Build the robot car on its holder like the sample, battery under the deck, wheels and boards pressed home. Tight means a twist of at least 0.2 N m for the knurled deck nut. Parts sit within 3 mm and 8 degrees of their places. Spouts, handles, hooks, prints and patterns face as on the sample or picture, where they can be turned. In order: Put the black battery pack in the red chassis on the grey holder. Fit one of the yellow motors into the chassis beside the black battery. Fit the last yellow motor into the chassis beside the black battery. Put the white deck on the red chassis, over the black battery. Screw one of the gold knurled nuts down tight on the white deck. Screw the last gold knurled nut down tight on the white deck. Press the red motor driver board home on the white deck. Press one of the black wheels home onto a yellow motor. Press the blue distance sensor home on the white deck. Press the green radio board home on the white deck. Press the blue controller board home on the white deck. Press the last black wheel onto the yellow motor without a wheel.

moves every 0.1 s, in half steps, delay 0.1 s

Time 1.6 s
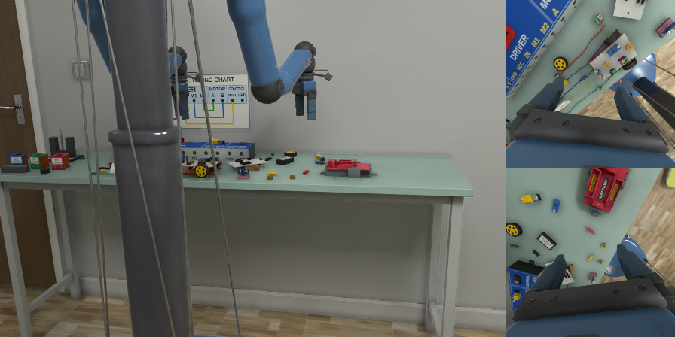C514 R547564689501600502531502405094e511530620 L429564717502600501538500408094e402528644

hold
B502502500
B506507499
B512513497
B519520496
B524526495
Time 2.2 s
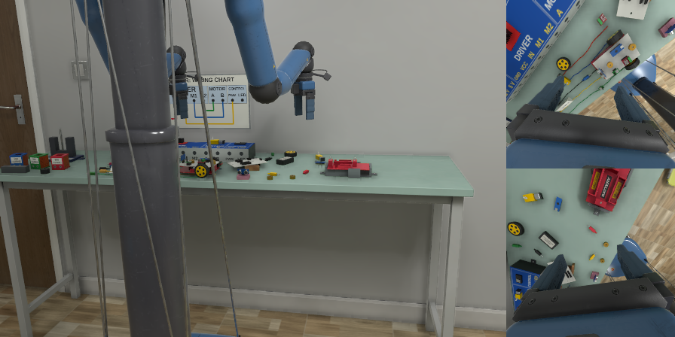C514 R544564693501600503530502405094e507530625 L426564721502600502537501407094e398528650

B528530495
B530532494
B531534494
B531534494
B530532494
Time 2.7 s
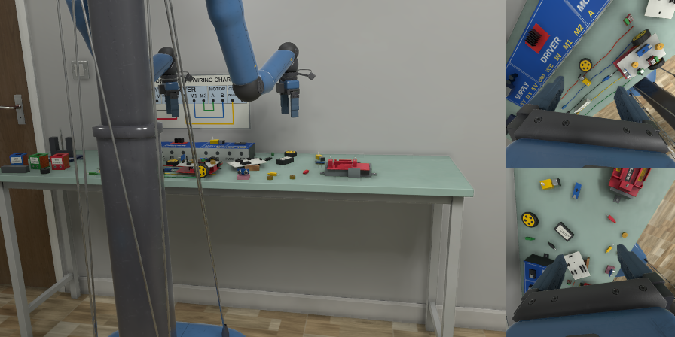C514 R531564711501600502528502404094e493530643 L414564742502600501535500406094e385528670

B527529494
B523525495
B519520496
B514514498
B508508499
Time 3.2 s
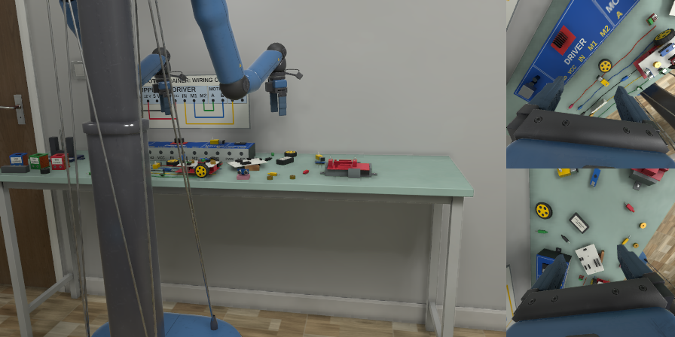C514 R523564723502600502527502404094e485530654 L406565756502600501534500406094e377528683

hold
hold
hold
hold
hold
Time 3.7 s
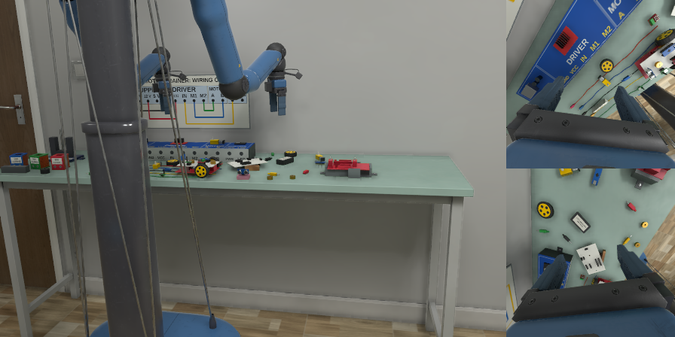C514 R523564723501600503526502404094e484530657 L406564757502600501534500406094e375528686

hold
R502504508501498496463
R507510513503496493500
R511520514503490487500
R514528516506486480500
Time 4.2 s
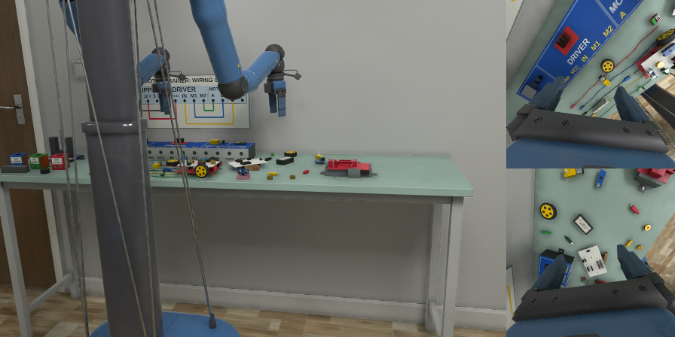C514 R523566726505600504529502404094e483530657 L406564757502600501534500406094e375528686

R511538514509482476500
R509542514511480473500
R509544512513482473500
R509544512513482473500
R508544510513480473500
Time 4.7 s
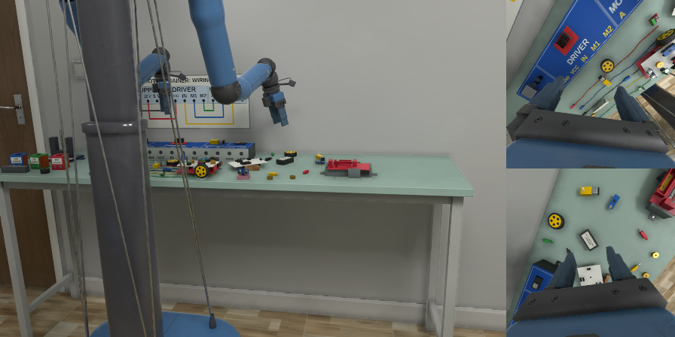C514 R527578730529594516547501412057e476534649 L406564757502600501534500406094e375528686

R508544510515480474500
R506546511517480476500
R506546509517480476500
R506546509517482476500
R504548509519482475500
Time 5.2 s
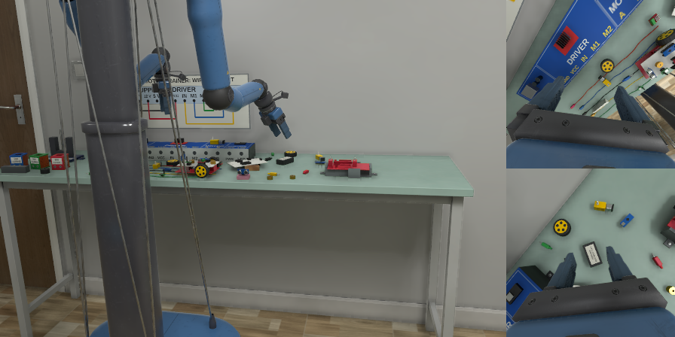C514 R529590733544583534561500421057e472536640 L406564757502600501534500406094e375528686

R502548508520482477500
R502546508518482480500
R503542505515484485500
R501534504514488489500
R500526502509494492500
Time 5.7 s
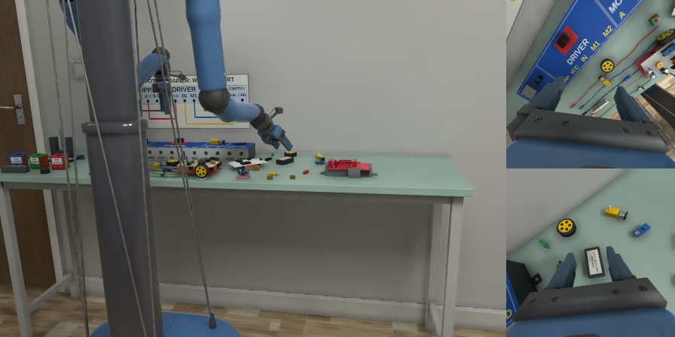C514 R529602735551568554573499432057e469537634 L406564757502600501534500406094e375528686

R500520500505496497500
hold
R500502500500500500500
hold
hold
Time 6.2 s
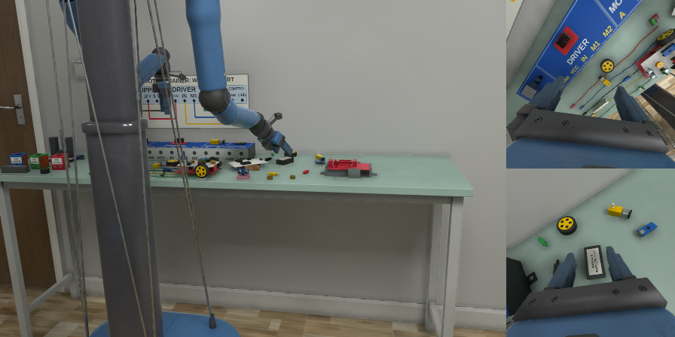C514 R529606735551564557575500434057e469537634 L406564757502600501534500406094e375528686

hold
hold
hold
R502498498
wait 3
R504508499
R506516501
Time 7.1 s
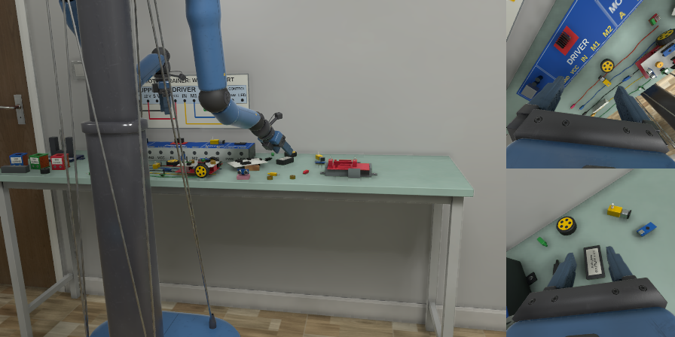C514 R530606735551564557575500433057e469537634 L406564757502600501534500406094e375528686

R507520503
R507522505
R505520503
R503514503
hold
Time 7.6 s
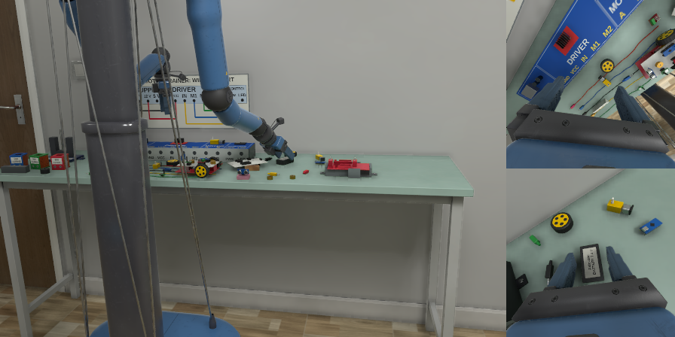C514 R531611736551564557575500433057e471537638 L406564757502600501534500406094e375528686

hold
hold
R500500498500500500460
R500502500500500500460
R500502500500500500460
hold
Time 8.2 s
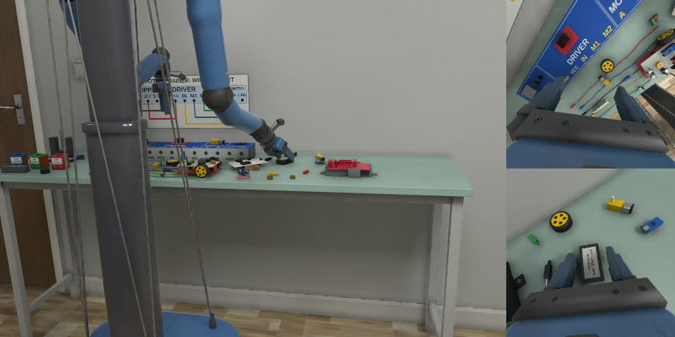C514 R532612736551564557575500433051e471537638 L406564757502600501534500406094e375528686

R500498500500500500460
R500498500500500500490
R500498500502500500490
R500498500502500500490
R500500498
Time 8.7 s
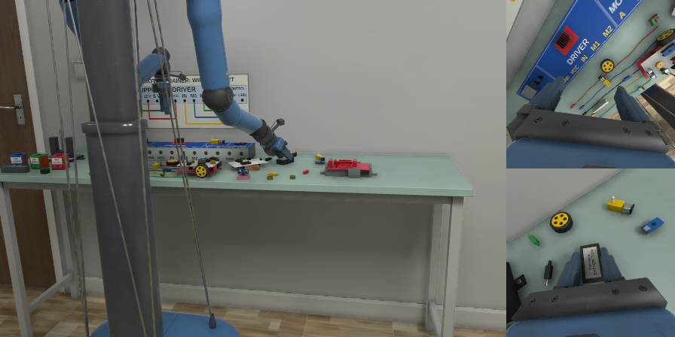C514 R532612736551564557575500433037e471537638 L406564757502600501534500406094e375528686

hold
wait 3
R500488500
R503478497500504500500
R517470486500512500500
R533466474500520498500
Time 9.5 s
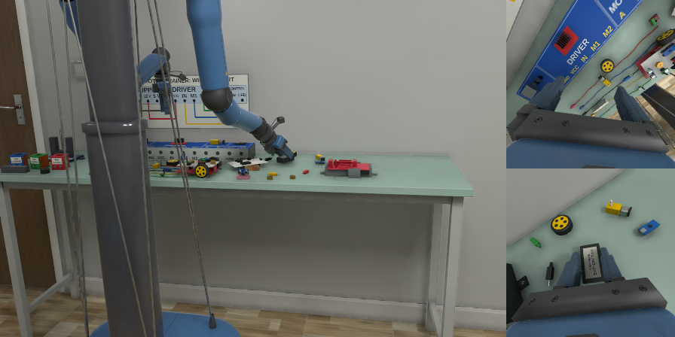C514 R532609735552564556573500432037e471537637 L406564757502600501534500406094e375528686

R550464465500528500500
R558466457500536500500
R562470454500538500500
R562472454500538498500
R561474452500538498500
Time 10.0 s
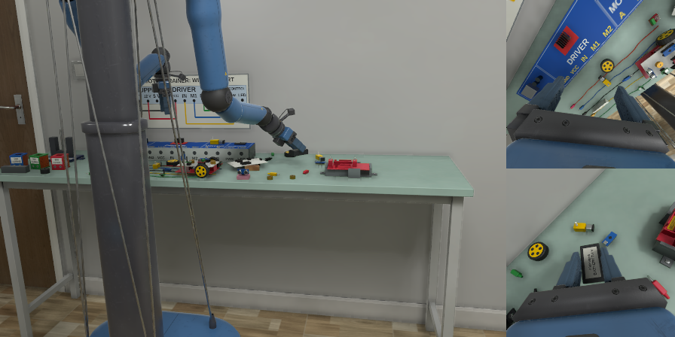C514 R547600724566564538550500413037e471537635 L406564757502600501534500406094e375528686

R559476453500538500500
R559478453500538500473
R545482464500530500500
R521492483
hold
